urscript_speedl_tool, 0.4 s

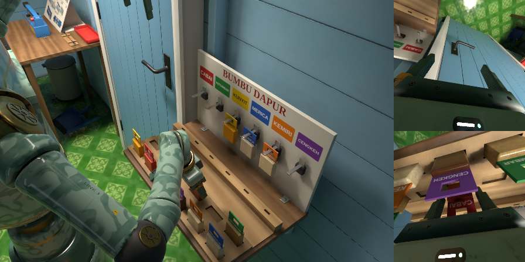R -2 723 601, 26 95 17, -56 0 83, 71. L -190 335 1014, 7 97 22, -69 -11 71, 110. Base. Camera 780, 0 64 77, 100 0 0

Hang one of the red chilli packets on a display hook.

speedl(in_tool([0.003, -0.001, 0.006, 0.00, 0.01, 0.00]), a=5) # right
rq_move(138) # right
speedl(in_tool([0.000, 0.000, 0.000, 0.00, 0.00, 0.00]), a=5) # left
rq_move(0) # left
set_base([0.000, 0.000, 0.000])
